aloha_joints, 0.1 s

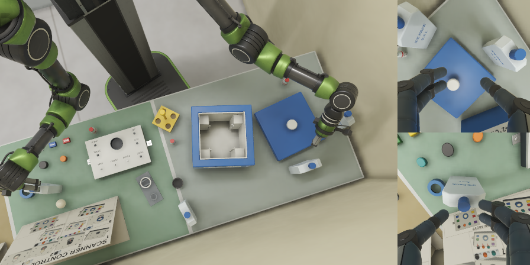R joints 55 1 120 -33 -94 -119, 283 -593 195, 15 -9 -98, 54 84 0, 46, tips 0 -32 146, 12 31 146, -12 31 147. L joints 23 45 56 39 -87 94, 735 422 214, 15 8 -98, 47 -88 0, 51, tips 0 35 145, 12 -34 146, -12 -34 146. Torso joints 686. Base. Camera 612 -54 1350, -12 9 -99, 57 82 1
[0.397, 0.780, 0.981, 0.679, -1.523, 1.646, 0.41, 0.000, 0.035, 0.145, 0.012, -0.034, 0.146, -0.012, -0.034, 0.146, 0.958, 0.014, 2.092, -0.577, -1.644, -2.071, 0.36, 0.000, -0.032, 0.146, 0.012, 0.031, 0.146, -0.012, 0.031, 0.147, 0.686, 0.000, 0.000, 0.000]

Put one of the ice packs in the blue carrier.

[0.397, 0.780, 0.981, 0.679, -1.523, 1.646, 0.41, 0.000, 0.035, 0.145, 0.012, -0.034, 0.147, -0.012, -0.034, 0.147, 0.949, -0.003, 2.032, -0.579, -1.582, -2.021, 0.29, 0.000, -0.027, 0.146, 0.012, 0.026, 0.146, -0.012, 0.026, 0.147, 0.686, 0.000, 0.000, 0.000]
